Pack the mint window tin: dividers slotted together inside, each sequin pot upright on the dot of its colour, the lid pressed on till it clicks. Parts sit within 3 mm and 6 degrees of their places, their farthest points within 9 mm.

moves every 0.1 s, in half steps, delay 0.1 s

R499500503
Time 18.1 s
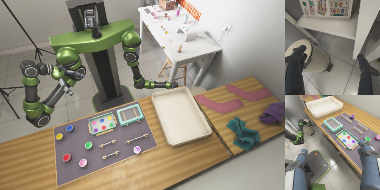C557 R404678383573565478477494403126t500425646i512574647m488574647e339717346 L614821431571563470437539433126t500575645i512426647m488426647e500783470

L496496509
L490488522
L478478545
L467464567
L458458587
L454452596
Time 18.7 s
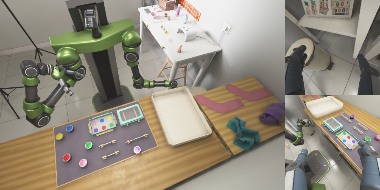C557 R404678384573565478477494403126t500425646i512574647m488574647e339718346 L611817438571563470437539433126t500575645i512426647m488426647e496783471

L458456587
L467466570
L478478545
R501498502
hold
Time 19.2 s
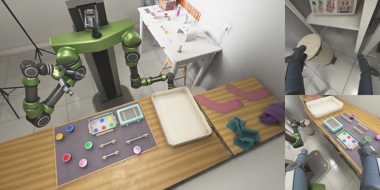C557 R404678384573565478477494403126t500425646i512574647m488574647e339718346 L604810453571563470437539433126t500575645i512426647m488426647e491784472

L499498503
hold
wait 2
R499496503 L501496502
R499490503e500490500 L501490502e500490500
R499480503e500482500 L501480502e500480500
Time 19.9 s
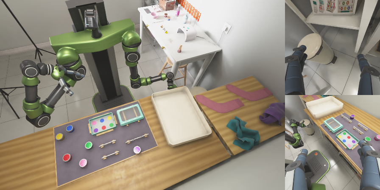C557 R404678384573565478477494403126t500425646i512574647m488574647e339717346 L603809454571564470437539433126t500575645i512426647m488426647e491784472

R499472503e500474500 L499472503e500470500
R499464503e502466499 L499464503e500462500
R499456503e502458499 L498456501e500456500
R501446502e502448499 L500448500e500450500
R501440502e501440497 L500440500e500446500
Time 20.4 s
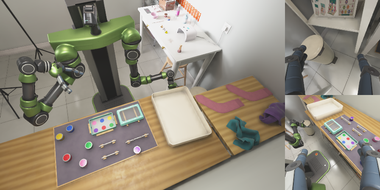C557 R404670384573565479477494403126t500425646i512574647m488574647e339710346 L603802454571564470437539433126t500575645i512426647m488426647e491776472

R501432502e500432496 L500434500e503444501
R499434503e498434497 L501434502e503444501
R499438503e499440498 L501438502e502444499
R499442503e500442500 L501442502e500444500
R498442501e500444500 L498442501e500444500
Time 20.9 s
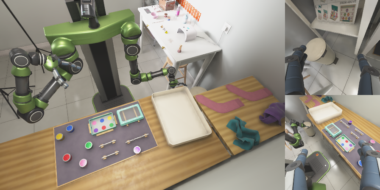C557 R404657384573565478477494403126t500425646i512574647m488574647e339697345 L604789454571564471437539433126t500575645i512426647m488426647e491765472

R499442503e500444500 L498444501e500444500
R499446503e500448500 L498446501e500444500
R499444503e502446499 L500446500e500444500
R501446502e503448501 L501446502e500444500
R501444502e502444499 L501444502e500444500
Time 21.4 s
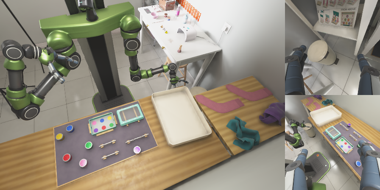C557 R404646383573565478477494403126t500425646i512574647m488574647e339685345 L603778454571564470437539433126t500575645i512426647m488426647e491754472

R501444502e502446499 L501444502e500444500
R499442503e500444500 L499442503e500444500
R499442503e500444500 L498442501e500444500
R499444503e500446500 L498444501e500444500
R499446503e500448500 L500446500e500444500
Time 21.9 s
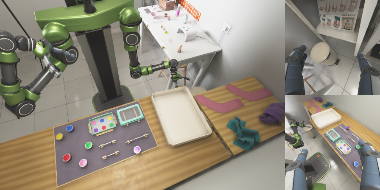C557 R404635383573565478477494403126t500425646i512574647m488574647e339674345 L603767454571564470437539433126t500575645i512426647m488426647e491742472

R499446503e501448502 L501446502e500444500
R499442503e500444500 L501444502e500444500
R499442503e502444499 L499442503e500444500
R499442503e502444499 L499444503e500444500
R499442503e502442499 L499442503e500444500
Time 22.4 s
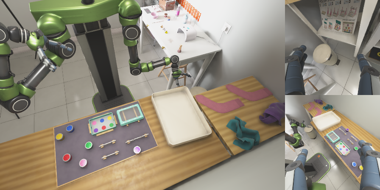C557 R404624383573565479477494403126t500425646i512574647m488574647e339663346 L603756454571564470437539433126t500575645i512426647m488426647e491731472

R499442503e502444499 L500444500e500444500
R501444502e502446499 L500444500e500444500
R501444502e502444499 L500442500e500444500
R499444503e502446499 L501444502e500444500
R499442503e500444500 L499444503e500444500
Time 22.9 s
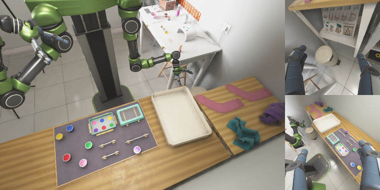C557 R404612383573565478477494403126t500425646i512574647m488574647e339652345 L603744454571564470437539433126t500575645i512426647m488426647e491720472

R500446504e500446500 L499446503e500444500
R500446504e502446499 L499446503e500444500
R499446503e502446499 L501446502e500444500
R499442503e502442499 L501442502e500444500
R499442503e502444499 L501442502e500444500
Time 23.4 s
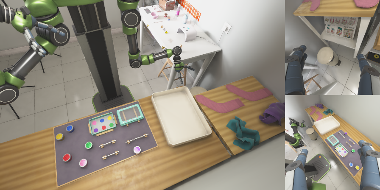C557 R404601383573565478477494403126t500425646i512574647m488574647e339641346 L603733454571564470437539433126t500575645i512426647m488426647e491709472

R499442503e502444499 L498442501e500444500
R499444503e502446499 L498444501e500444500
R499444503e502444499 L498444501e500444500
R499444503e502446499 L501444502e500444500
R499444503e502446499 L501446502e500444500
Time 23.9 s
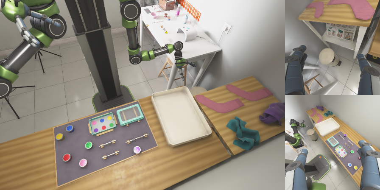C557 R404590383573565479477494403126t500425646i512574647m488574647e339629346 L603722454571564470437539433126t500575645i512426647m488426647e491697472

R500446504e502446499 L501446502e500444500
R500448504e503450501 L499450503e500444500
R500454504e504458502 L499456503e497444499
R499462503e504466502 L499464503e497452499
R499472503e503474501 L499472503e498464501
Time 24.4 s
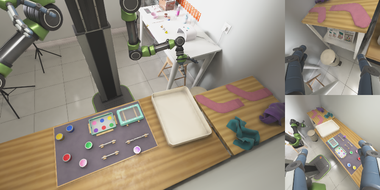C557 R404580383573565479477494403126t500425646i512574647m488574647e339620346 L603712454571564470437539433126t500575645i512426647m488426647e491686472

R499480503 L501480502e500480500
hold
hold
hold
hold
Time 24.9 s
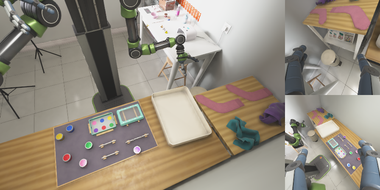C557 R404578383573565478477494403126t500425646i512574647m488574647e339618346 L604710454571564470437539433126t500575645i512426647m488426647e491684472

L499496503
R499486503e502488499 L499486503e500488500
R499470503e502472499 L499470503e500470500
R499450503e502452499 L499452503e500454500
R500440504e501440497 L499440503e500446500
R500436504e501436497 L499436503e502444499
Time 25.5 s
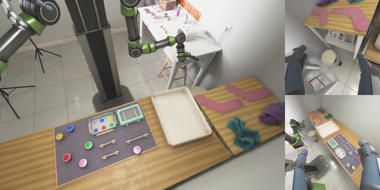C557 R404573383573565479477494403126t500425646i512574647m488574647e339611346 L603705454571563470437539433126t500575645i512426647m488426647e491678472

R500444504e502444499 L500444500e500444500
R501460502e503462501 L500460500e500452500
hold
hold
R499496503
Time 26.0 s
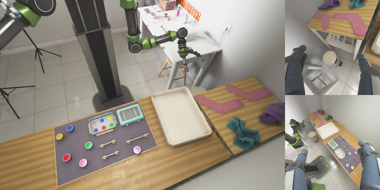C557 R404565383573565478477494403126t500425646i512574647m488574647e339604346 L603696454571564470437539433126t500575645i512426647m488426647e491670472

hold
hold
B501496500
B502485500
B504472501
B505466501
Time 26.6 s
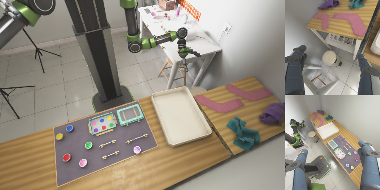C557 R403564382573565478477493403126t500425646i512574647m488574647e335604343 L602697452571564470437539433126t500575645i512426647m488426647e486670469

L488490495 B505472501
hold
hold
hold
hold
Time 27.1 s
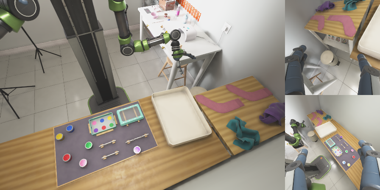C557 R392565374573565479477495403126t500425646i512574647m488574647e330603337 L592695445572563471438540433126t500575645i512426647m488426647e481670465

hold
hold
hold
hold
hold
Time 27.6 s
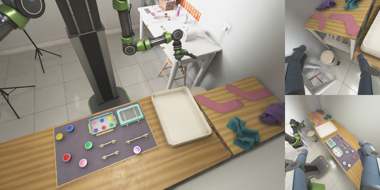C557 R393564376573565479477494403126t500425646i512574647m488574647e329604338 L593696446572563471437539433126t500575645i512426647m488426647e480670465

hold
hold
hold
hold
R502510487503502498500t500505500i500495500m500495500
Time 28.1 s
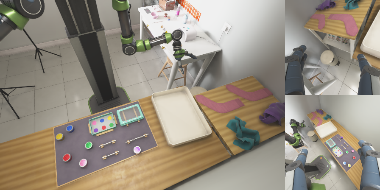C557 R394564376573565479477494403126t500425646i512574647m488574647e329604338 L593696447571564471437539432126t500575645i512426647m488426647e480670465

R509520472509504495500t500512500i500488500m500488500
R526540450516508491500i500489500m500489500
R539554431520512486500t500511499i500490499m500490499
R551570420523516484500t500511499i500489499m500489499
R558580416524520481500t500511500i500489500m500489500
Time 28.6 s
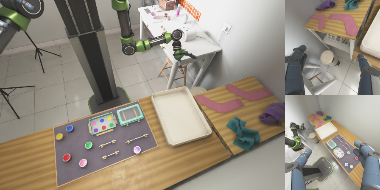C557 R398571367576563481473504404103t500439646i512559647m488559647e343621340 L593696447571564471437539432126t500575645i512426647m488426647e480670465

R560590419524522481500t500512500i500488500m500488500
R563596424524524481500t500513500i500487500m500487500
R565600432524526481500t500512500i500488500m500488500
R568604438526526480500t500512500i500488500m500488500
R569608444527528479500t500512500i500488500m500488500
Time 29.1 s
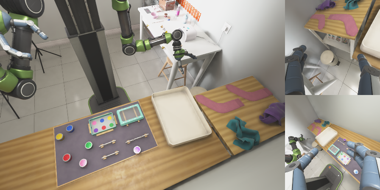C557 R411589351580556480461524411067t500458645i512541647m488541647e363650358 L593696447571564471437539432126t500575645i512426647m488426647e480670465

R568612449530528480500t500512500i500488500m500488500
R569614455530530480500t500512500i500488500m500488500
R569614460530530480500t500512500i500488500m500488500
R569614464529530478500t500512500i500488500m500488500
R568614465529532478500t500503500i500498500m500498500
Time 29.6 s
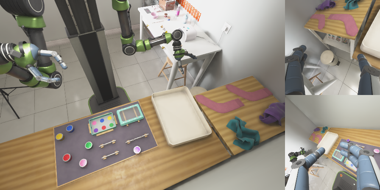C557 R426611341584549476451548427031t500476646i512524647m488524647e374667390 L593696447571564471437539432126t500575645i512426647m488426647e480670465

R569616467529532478500t500508497i500494498m500494498
R568618470528534481500t500504500i500496500m500496500
R567620473527534482500
R567622475526534485500i500497501m500497501
R566622478524534486500t500507497i500494498m500494498
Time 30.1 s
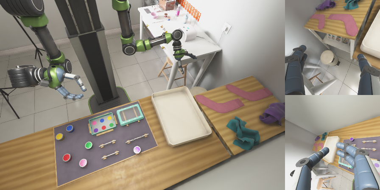C557 R440635335584544467445568451017t500483645i512517647m488517647e375670418 L593696447571564471437539432126t500575645i512426647m488426647e480670465

R564624479524534486500t500517493i500487495m500487495
R563624482524534486500t500499500i500499500m500499500
R563624484525534488500t500494503i500503502m500503502
R565622485526534489500
R565622485526534489500
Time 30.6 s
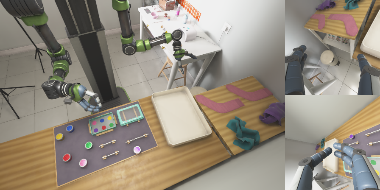C557 R454659331579543457444579476010t500486645i512513646m488513646e370669430 L593696447571564471437539432126t500575645i512426647m488426647e480670465

R566618482527534491500
R566616482528536493500
R566610482530536496500
R566606482531536498500
R563598482534536499500
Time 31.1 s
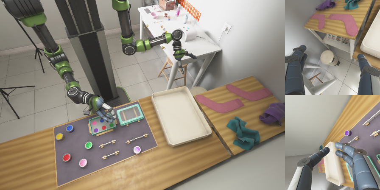C557 R467683328570548448446584505013t500484646i512514647m488514647e368669426 L593696447571564471437539432126t500575645i512426647m488426647e480670465

R562590483536534502500
R561582485537532504500
R559574486537530508500
R556568488537530508500
R554562489538528510500
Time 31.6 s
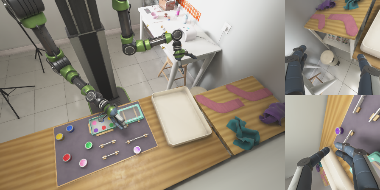C557 R480701324557563447449577538013t500484646i512514647m488514647e376670415 L593696447571564471437539432126t500575645i512426647m488426647e480670465

R551558491541526511500
R547552493542524513500
R542546492543522514500
R539538491543520514500
R533532490544518516500
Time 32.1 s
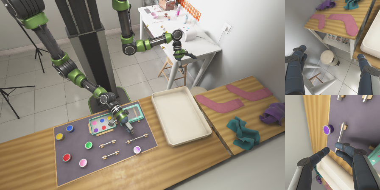C557 R490712322542581459453559566013t500484646i512514647m488514647e389669406 L593696447571564471437539432126t500575645i512426647m488426647e480670465

R531528489544516516500
R525524488547514517500
R520522483547514517500
R517518481546512515500
R514518480546512515500
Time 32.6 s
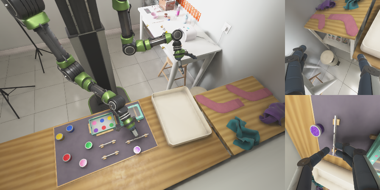C557 R495719320529594482456529585013t500484646i512514647m488514647e404663395 L593696447571564471437539432126t500575645i512426647m488426647e480670465

R512516481544512516500
R509516483541512515500
R507512489535508512500
R506508494526506508500
R502504496515504505500
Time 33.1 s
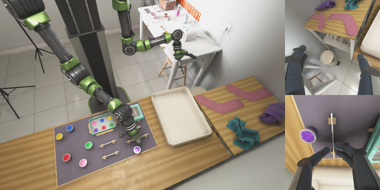C557 R498723317519598508461499592013t500484646i512514647m488514647e415655383 L593696447571564471437539432126t500575645i512426647m488426647e480670465

hold
R498498501503502501500
hold
R498498501
hold
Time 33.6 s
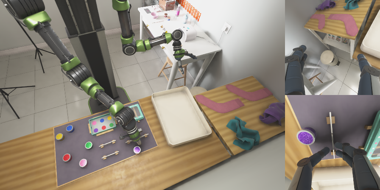C557 R498723317517598513463494593013t500484646i512514647m488514647e417653381 L593696447571564471437539432126t500575645i512426647m488426647e480670465

hold
hold
hold
hold
R497498502
R495496503
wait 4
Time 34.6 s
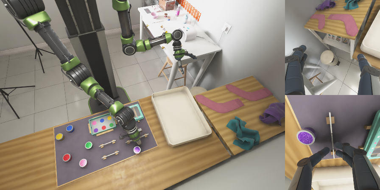C557 R498723317517598513463494593013t500484646i512514647m488514647e416654381 L593696447571564471437539432126t500575645i512426647m488426647e480670465

R490508499
R486518499
R486528499
R491532501
R496532500
R498530501
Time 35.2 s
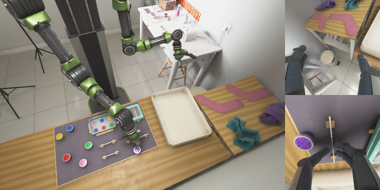C557 R496728317517598513463494593013t500484646i512514647m488514647e416654381 L593696447571564471437539432126t500575645i512426647m488426647e480670465

R498520501
hold
R498502501500498500500
hold
hold
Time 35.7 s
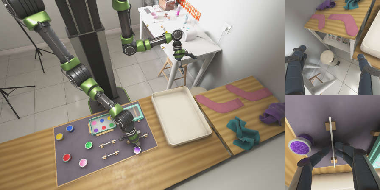C557 R496731317517598513463494593013t500484646i512514647m488514647e417653380 L593696447571564471437539432126t500575645i512426647m488426647e480670465

hold
R497500499t500505500i500495500m500495500
hold
Rt500505500i500495500m500495500
R497500502t500505500i500495500m500495500
Rt500505500i500495500m500495500
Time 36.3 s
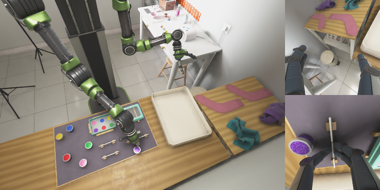C557 R496731316517598513462494592003t500490646i512510647m488509647e417653380 L593696447571564471437539432126t500575645i512426647m488426647e480670465

R497498502t500503500i500499500m500497500
R498488501t500503498i500497498m500497498
R498476501t500507496i500494497m500495497
R496462500t500509495i500492496m500493496
R490452503i500493497
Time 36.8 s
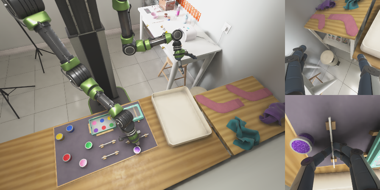C557 R496728316517598513462494592000t500492645i512508646m488508646e416653381 L593696447571564471437539432126t500575645i512426647m488426647e480670465

R476450510i500492497m500493497
R462448518
R439454526503500501500
R421464534
R402476543
